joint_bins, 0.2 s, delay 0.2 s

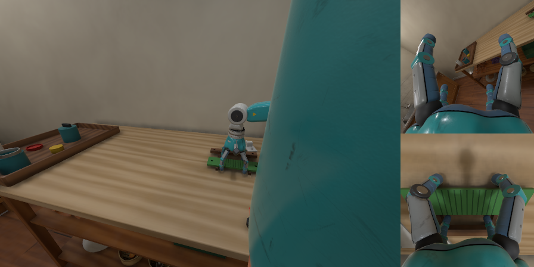R joints -22 62 2 105 -120 78 -147, 236 -555 23, 0 0 -100, 89 -46 0, 108, tips 0 -61 123, 61 0 123, 0 61 123, -61 0 123. L joints -8 37 35 134 -70 66 -122, 343 318 389, 59 -80 -7, -80 -59 5, 126, tips 0 73 123, 73 0 123, 0 -73 123, -73 0 123. Torso joints 611. Base. Head -60 23. Camera 122 -80 361, 46 -80 -40, -87 -50 0

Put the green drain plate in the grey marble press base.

128 128 128 128 128 128 128 195 128 133 128 124 128 128 128 124 128 132 128 128 128 128 128 128 128 128 128 255 128 128 128 128 128 128 128 128 128 128 128 128 128 128 128 128 128 128
